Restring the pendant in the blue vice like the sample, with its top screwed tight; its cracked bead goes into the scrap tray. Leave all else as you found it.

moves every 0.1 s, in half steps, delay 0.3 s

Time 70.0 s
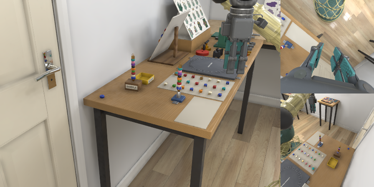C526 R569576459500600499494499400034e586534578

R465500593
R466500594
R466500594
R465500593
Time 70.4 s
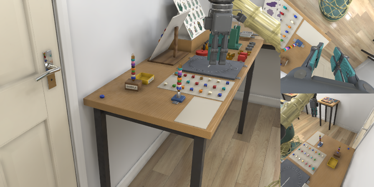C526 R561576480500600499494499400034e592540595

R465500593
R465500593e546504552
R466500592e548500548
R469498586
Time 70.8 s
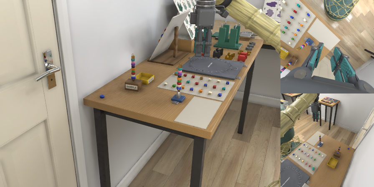C526 R553576501500600499494499400034e600547609

R470502578
R475502562e530500524
R485500543e530482513
R495496518e518484505
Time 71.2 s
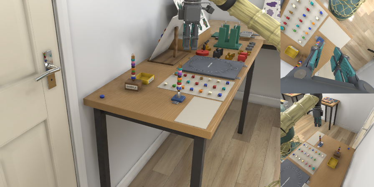C526 R545577520500600499494499400034e608549619

R497498503
hold
hold
hold
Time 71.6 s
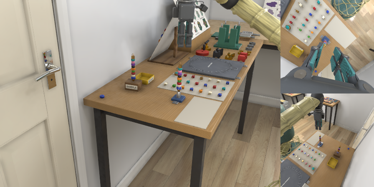C526 R543577526500600500494500400034e612547621

hold
hold
R497514505
R495530510
R494550514
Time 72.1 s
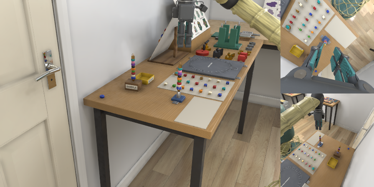C526 R543577526500600500494500400034e612547621

R494562511
R497566505
R499562501
R500550500
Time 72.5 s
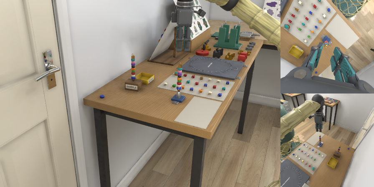C526 R542585529500600500494500400034e613552624

R500534500
R501520499
R501510499
hold
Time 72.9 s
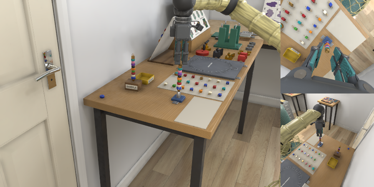C526 R541598529500600500494500400034e612556626

hold
R500500500500500500466
hold
hold
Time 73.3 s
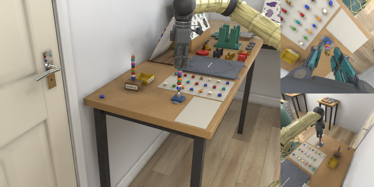C526 R542600529500600500494500400034e612557626

hold
hold
hold
R503500500501490499500
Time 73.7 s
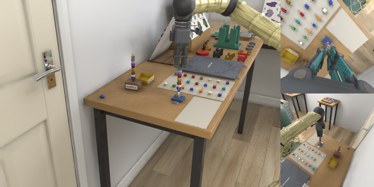C526 R541600529500600500494500400011e612557626

R503500500501480499500
R501500499501472499500
R501500499500466500500
R501500499500460500500
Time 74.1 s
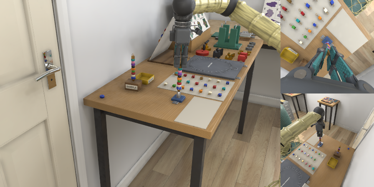C526 R541600529500600500501500400010e612557626

R501500499500456500500e493516501
R501500499500446500500
R500500500500438500500
R500500500500448500500
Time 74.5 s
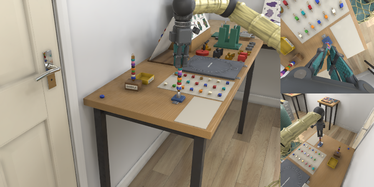C526 R541600529500600500530500405010e611559626

R500500500500464500500
R500500500500482500500
hold
hold
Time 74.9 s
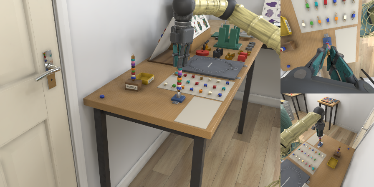C526 R541600529500600500563500423010e610562627

R500500500500500500514
hold
hold
hold
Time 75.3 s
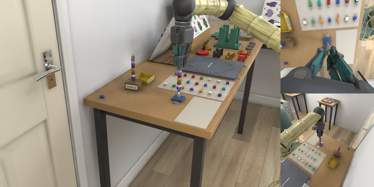C526 R541600529500600500565500424011e610562627

R500500497500506500500
R500500497500530500500
R501500499500556500500
R501498499501580499500
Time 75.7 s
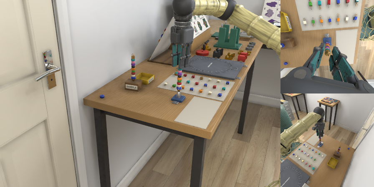C526 R541600529500600500564500423024e610562627

R500498500501596499500e504482496
R499498499500602500500
R500500500500602500500
R501500499500602500500
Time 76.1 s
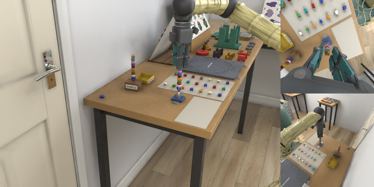C526 R541600529500600500512500401024e611558626

R501498499501602501500
R501498499500602500500
R500498500500602500500e510480496
R500500500500604500500
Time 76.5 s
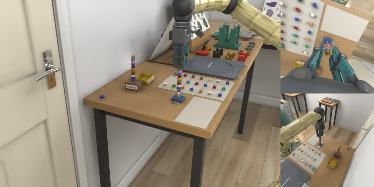C526 R541600529500600500438500422024e614552625

R500500500500604500500
R500498500501602501500
R500498497501602501500
R500498497500602500500e512474492
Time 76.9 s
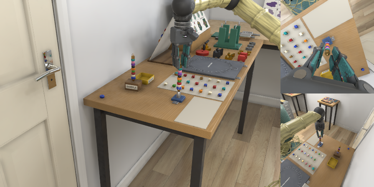C526 R541600529501600500401501489024e616547624

R500498500499602501500
R501500501500602500500
R500498500500602500500
R499498499500602500500
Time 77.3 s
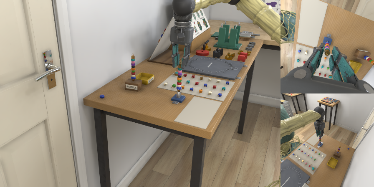C526 R541600529500600500422500563024e619540621

R501500499500604500500e514470485
R500500500500606500500
R500498500500606500500
R501498499501608501500
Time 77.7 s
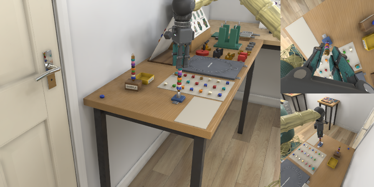C526 R541600529500600500490500599024e622533618

R501498499501608501500
R500498500500608500500e517460474
R500498500500608500500
R500498500500608500500
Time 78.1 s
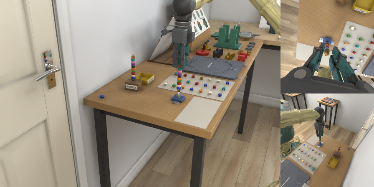C526 R541600529500600500566500575024e626523613

R500498497500610500500
R500498497500612500500
R500498500500606500475
R500498500500576500500e516466467
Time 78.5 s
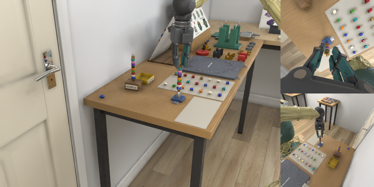C526 R541600529500600500600500501024e630513605

R500498500500544500500
R499500501501520501500
hold
hold
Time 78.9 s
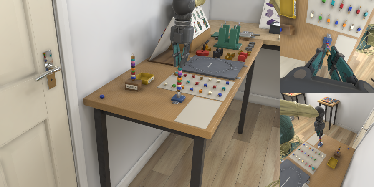C526 R541600529501600499583499444011e634505597

R500500503500498500500
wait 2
R500500503500470500500
R500500503501438499500
R500502503501412499500
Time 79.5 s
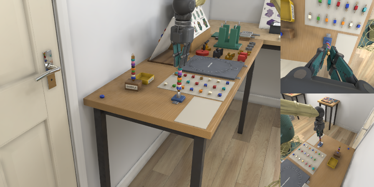C526 R541600529500600500582500442011e634505596

R499502501500394500500
R499502501500388500500
R500502503500390500500
R500502503500390500500e478556544
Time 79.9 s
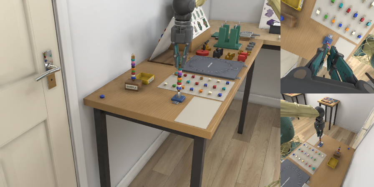C526 R541600529500600500599500489011e631513605

R500502503500390500500
R499502501500390500500
R499502501500390500500
R500502500500390500500
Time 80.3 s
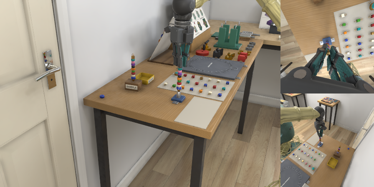C526 R541600529500600500575500566011e626524613

R501504501500390500500
R501504501500390500500
R500504500500390500500e482546522
R500504500500390500500
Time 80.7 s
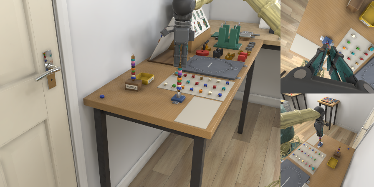C526 R541599529500600500502500600011e622532618

R500504500500392500500
R500504500500394500500
R500504500500396500500
R500504500500396500500
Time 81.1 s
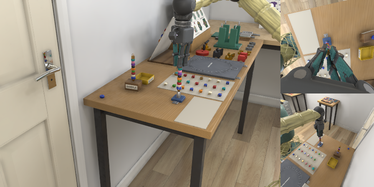C526 R541599529500600500428500569011e619540621

R500504500500396500500e484538512
R500504500501394499500
R500504500501394499500
R500504500500396500500
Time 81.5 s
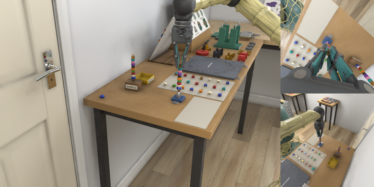C526 R541599529500600500400500498011e616547624

R500504500500396500500
R500504500500394500500
R500504500500394500500
R500504500500396500500e487532506
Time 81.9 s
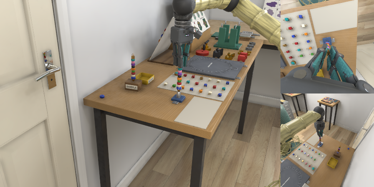C526 R541599529500600500431500428011e613553625

R500504500500396500500
R500504500500394500500
R500504500500402500514
R500504500500428500500
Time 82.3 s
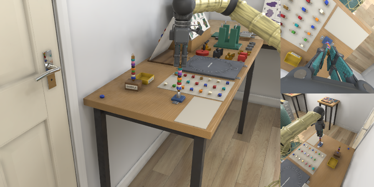C526 R541599529500600500503500400011e611558626

R500504500500456500500
R500500500500478500500
hold
hold
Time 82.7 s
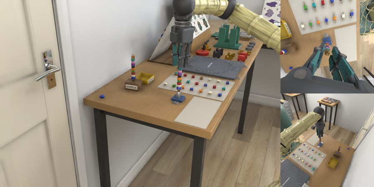C526 R541600529500600500561500420025e610561627

R499500499500530500500e499500499
R501498499500560500500
R501498499500582500500
R501498499501596501500
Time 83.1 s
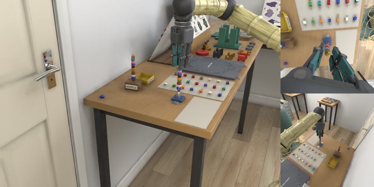C526 R541600529500600500563500422025e610562627

R499500499500602500500
R499500499500602500500
R500498500500602500500e509478495
R501498499500602500500
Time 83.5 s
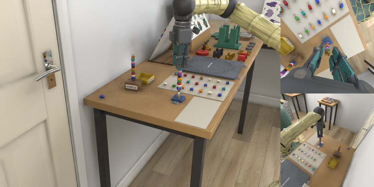C526 R541600529500600500502500400025e612557626

R501500499500602500500
R501498499500604500500
R500498500500604500500e509480495
R500500500500602500500
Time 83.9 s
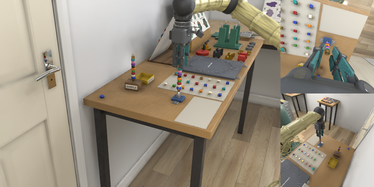C526 R541600529500600500431500428025e614551625

R499500499500602500500
R500498497500602500500
R501498499501602501500
R500500500501602501500
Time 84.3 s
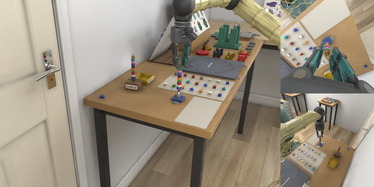C526 R541600529500600500400500499025e616546623

R500500500499602501500e512476492
R501498499499602501500
R500498500500602500500
R500498497500604500500
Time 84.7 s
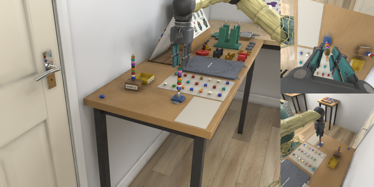C526 R541600529500600500429500570025e619539621

R500498497500606500500
R500498500500608500500
R500498500500608500500e517464480
R501500499500606500500
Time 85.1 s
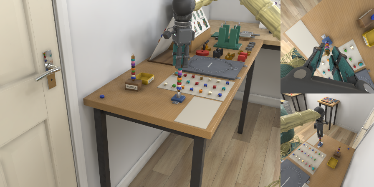C526 R541600529500600500500500600025e623531617

R501500499500606500500
R501498499501608501500
R499498499501610501500
R499498499500612500500e519452461
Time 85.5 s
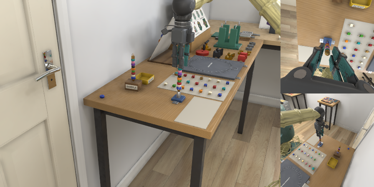C526 R541600529500600500573500568025e626522612

R500498500500612500500
R500498500500604500475
R501498499499576501500
R501498499500544500500
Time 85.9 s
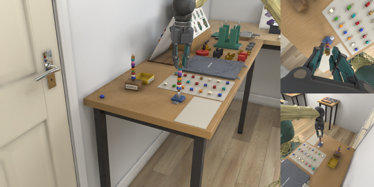C526 R541600529500600500599500490025e631511603

R500500500500520500500
hold
hold
hold
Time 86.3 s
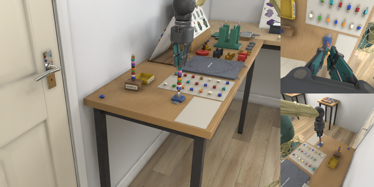C526 R541600529500600500582500443011e634505597

hold
R500500500500470500500
R499500499500438500500
R499500499500414500500e479546546
R499500499500396500500
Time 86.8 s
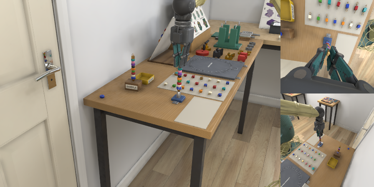C526 R541600529500600500584500445010e633506598

R500500500500390500500
R499500499500392500500
R499500499500392500500
R499500499500392500500
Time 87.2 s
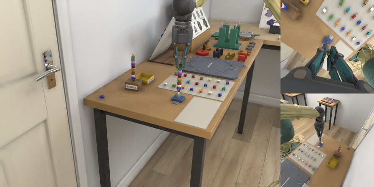C526 R541600529500600500599500512010e629517608

R499500499500392500500
R500502500500392500500e480550531
R499502499500392500500
R499502499499394499500
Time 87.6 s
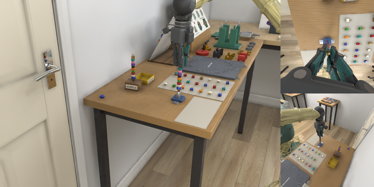C526 R541600529500600501559499581010e625526614

R499502499499394499500
R500502500500396500500
R500502500500398500500
R499502499500398500500
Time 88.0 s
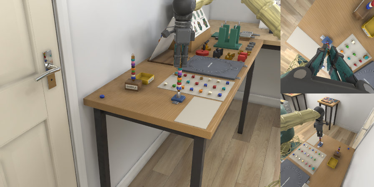C526 R541600529500600500481500598010e621535619

R499502499500396500500e485538513
R499502499500396500500
R500502500500398500500
R500502500500398500500
